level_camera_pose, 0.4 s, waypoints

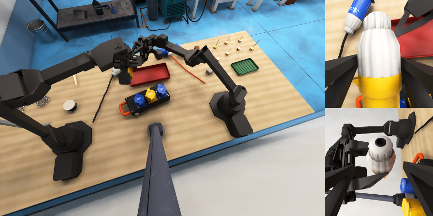R -161 455 462, -53 -6 -84, -13 99 1, 66. L -187 457 408, -20 91 37, 98 18 11, 50. Camera 642, 0 93 36, 100 0 0
R460614365447494416487599501066 L453614352480591537598518511050

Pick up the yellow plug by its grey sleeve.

R452614356449494414488599500066 L453614352479591537598518511040
